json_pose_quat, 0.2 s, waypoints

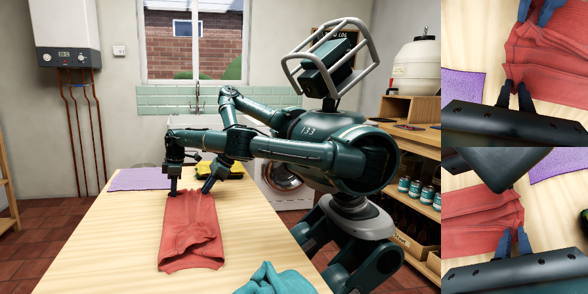R 420 -120 820, 55 1 -84, 2 -100 0, 15. L 537 -116 817, 8 0 -100, -2 100 -1, 16. Base. Camera 491 795 1230, -13 -96 -26, -99 14 1
{"right": {"position": [0.420, -0.120, 0.820], "rotation": [0.004, -0.958, -0.010, -0.287], "gripper": 0.015}, "left": {"position": [0.537, -0.116, 0.817], "rotation": [0.041, -0.009, 0.999, -0.003], "gripper": 0.016}, "base": [0.000, 0.000, 0.000]}

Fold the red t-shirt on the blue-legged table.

{"right": {"position": [0.420, -0.117, 0.817], "rotation": [0.005, -0.960, -0.014, -0.280], "gripper": 0.010}, "left": {"position": [0.537, -0.112, 0.815], "rotation": [0.040, -0.009, 0.999, -0.001], "gripper": 0.010}}
